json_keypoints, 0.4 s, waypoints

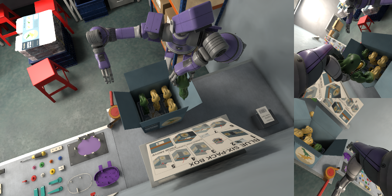R 468 -373 1202, 17 0 -99, 81 57 14, 96, tips 15 -36 106, 21 130 107, 4 130 109, -13 131 104. L 513 70 1391, 25 10 -96, -27 96 3, 48, tips 15 -12 124, 22 -72 126, 4 -77 125, -12 -70 121. Base. Camera 870 57 2097, -31 -16 -94, -27 96 -8
{"right": {"points": [448.0, -372.9, 1320.0, 421.2, -406.0, 1193.7, 515.0, -339.6, 1209.6], "thumb": [14.7, -36.3, 106.2], "index": [20.9, 129.6, 107.0], "middle": [3.6, 130.0, 108.6], "ring": [-12.8, 131.1, 104.4]}, "left": {"points": [482.9, 57.7, 1506.5, 504.1, 102.1, 1392.0, 522.6, 37.2, 1390.1], "thumb": [15.1, -11.8, 124.2], "index": [22.0, -71.9, 125.8], "middle": [4.1, -76.8, 125.3], "ring": [-12.4, -69.5, 121.0]}, "base": [0.0, 0.0, 0.000]}

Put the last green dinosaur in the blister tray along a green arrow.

{"right": {"points": [448.3, -372.7, 1320.5, 421.5, -405.7, 1194.2, 515.3, -339.4, 1210.2], "thumb": [14.6, -35.9, 106.7], "index": [20.9, 130.1, 106.9], "middle": [3.4, 129.5, 108.4], "ring": [-13.0, 130.7, 103.8]}, "left": {"points": [530.8, -76.9, 1469.8, 564.5, -50.8, 1354.5, 584.5, -99.0, 1361.5], "thumb": [16.4, -33.7, 120.9], "index": [20.3, -58.3, 122.5], "middle": [4.5, -68.9, 123.3], "ring": [-12.2, -68.6, 120.6]}, "base": [0.0, -0.1, 0.000]}
